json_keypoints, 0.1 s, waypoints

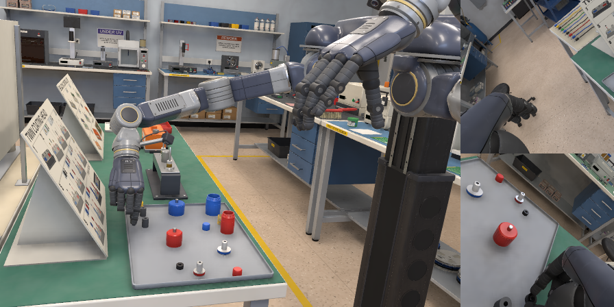R 597 -58 900, 0 0 -100, 0 100 0, 2, tips 15 35 125, 16 60 126, 6 43 70, -10 40 62, -21 39 56. L 362 381 1226, 0 0 -100, -100 0 0, 96, tips 15 12 123, 21 -106 124, 4 -106 125, -13 -107 122, -28 -104 102. Base. Camera 663 867 1314, -29 -92 -26, -96 28 8
{"right": {"points": [597.0, -58.1, 1019.8, 597.0, -68.8, 899.8, 596.9, -46.8, 899.9], "thumb": [15.1, 34.6, 124.7], "index": [15.7, 59.7, 126.2], "middle": [6.5, 43.4, 69.9], "ring": [-9.8, 40.2, 61.9], "little": [-21.4, 39.4, 56.2]}, "left": {"points": [362.6, 381.1, 1345.6, 304.1, 381.5, 1225.8, 420.1, 380.9, 1225.4], "thumb": [15.1, 12.0, 123.1], "index": [21.1, -105.7, 124.2], "middle": [4.0, -106.2, 125.3], "ring": [-12.5, -106.9, 121.5], "little": [-28.1, -104.4, 102.2]}, "base": [0.0, 0.0, 0.000]}

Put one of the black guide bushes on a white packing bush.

{"right": {"points": [575.2, -105.0, 1090.1, 574.9, -115.2, 970.1, 575.0, -94.7, 970.1], "thumb": [15.2, 40.1, 123.4], "index": [16.5, 54.1, 124.7], "middle": [6.4, 43.3, 69.7], "ring": [-9.9, 40.3, 61.7], "little": [-21.1, 39.3, 56.1]}, "left": {"points": [361.4, 380.7, 1345.8, 303.5, 381.9, 1225.7, 419.5, 381.0, 1225.8]}, "base": [0.7, -0.6, 0.000]}
